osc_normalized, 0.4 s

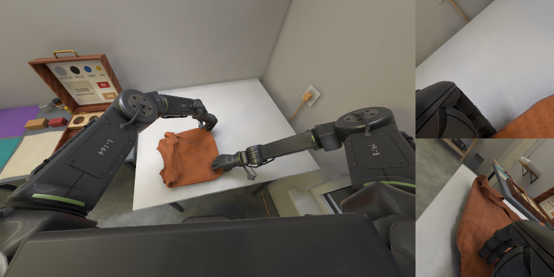R 366 -79 797, 3 18 -98, 13 97 18, 37, tips 12 15 104, 18 64 105, 3 64 105, -10 64 102, -23 66 92. L 590 -43 829, -4 9 -99, -39 92 10, 1, tips 12 -25 105, 15 -38 104, 2 -39 106, -10 -38 102, -24 -40 92. Base. Head -3 56. Camera 125 -5 1437, 55 -3 -83, -5 -100 0

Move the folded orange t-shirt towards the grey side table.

[0.003, 0.030, -0.003, 0.096, -0.011, 0.016, 0.43, -0.004, 0.035, 0.000, -0.001, -0.038, -0.001, 0.001, -0.040, -0.005, 0.000, -0.038, 0.000, -0.001, -0.049, 0.000, 0.000, 0.000, 0.000, 0.000, 0.000, 0.000, 0.99, 0.000, 0.000, 0.000, 0.000, 0.000, 0.000, 0.000, 0.000, 0.000, 0.000, 0.000, 0.000, 0.000, 0.000, 0.000, 0.000, 0.000, 0.000, 0.000, 0.000]
